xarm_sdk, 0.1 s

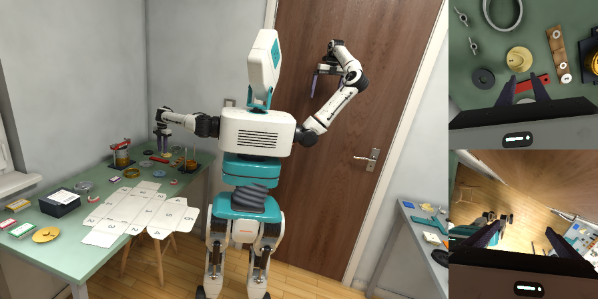R 330 -384 1359, 0 0 -100, 0 -100 0, 128. L 524 565 858, -1 0 -100, -50 -87 1, 40. Base. Camera -1090 138 1566, 93 0 -38, 3 -100 9
right.set_servo_cartesian([330.3, -384.1, 1358.9, 180.0, 0.0, -0.1])
right.set_gripper_position(850)
left.set_servo_cartesian([523.9, 565.4, 858.0, 179.6, 0.1, -29.9])
left.set_gripper_position(264)
base.move(0.0, 0.0, 0.0)

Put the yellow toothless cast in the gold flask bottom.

right.set_servo_cartesian([331.1, -385.1, 1358.3, 180.1, 0.0, -0.1])
left.set_servo_cartesian([525.8, 563.4, 857.9, 179.7, 0.3, -30.0])
base.move(2.4, 0.0, -2.8)
